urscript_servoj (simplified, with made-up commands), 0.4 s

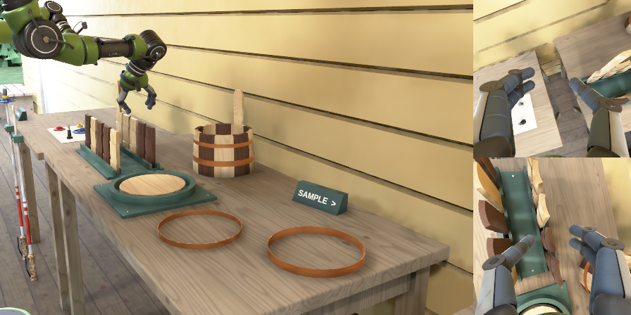R joints 4 16 76 33 -111 11, 584 -138 201, 37 39 -84, 90 -36 23, 53, tips 0 -35 146, 12 35 147, -12 35 147. L joints 19 21 85 50 -108 30, 668 271 330, 65 -29 -71, -57 -79 -20, 54, tips 0 36 146, 12 -35 147, -12 -35 147. Torso joints 840. Base. Camera -347 -1507 481, 69 67 -27, 70 -72 0
right: servoj([0.0655, 0.2812, 1.3208, 0.5838, -1.9345, 0.1884])
right: rq_move(148)
right: set_thumb([0.000, -0.035, 0.146])
right: set_index([0.012, 0.035, 0.147])
right: set_middle([-0.012, 0.035, 0.147])
left: servoj([0.3384, 0.3708, 1.4775, 0.8719, -1.8776, 0.5155])
left: rq_move(146)
left: set_thumb([0.000, 0.036, 0.146])
left: set_index([0.012, -0.035, 0.147])
left: set_middle([-0.012, -0.035, 0.147])
set_torso([0.840])
set_base([0.000, 0.000, 0.0000])

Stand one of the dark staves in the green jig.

right: servoj([0.0920, 0.3997, 1.0550, 0.5441, -1.9531, 0.0911])
right: rq_move(217)
right: set_thumb([0.000, -0.011, 0.139])
right: set_index([0.012, 0.015, 0.142])
right: set_middle([-0.012, 0.015, 0.142])
left: servoj([0.3390, 0.3628, 1.4884, 0.8746, -1.8610, 0.5169])
left: rq_move(217)
left: set_thumb([0.000, 0.011, 0.139])
left: set_index([0.012, -0.015, 0.142])
left: set_middle([-0.012, -0.015, 0.142])
set_base([0.000, 0.000, 0.0001])
